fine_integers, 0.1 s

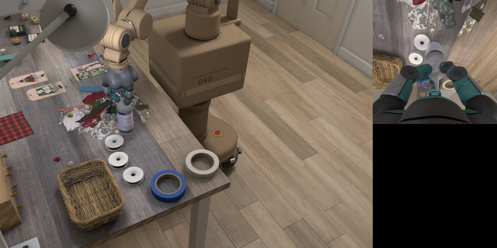R 362 -502 195, 0 2 -100, 26 97 2, 18, tips 0 -17 118, 18 11 123, -17 10 123. Camera 1290 -807 965, -63 38 -68, 48 88 3
36236,-50214,19541,4129,31124,316,1796,0,-1697,11832,1829,1056,12256,-1736,1002,12275

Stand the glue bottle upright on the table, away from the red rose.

37700,-45012,19504,4127,31104,590,312,0,308,10225,-1368,-842,8359,1457,-793,8488
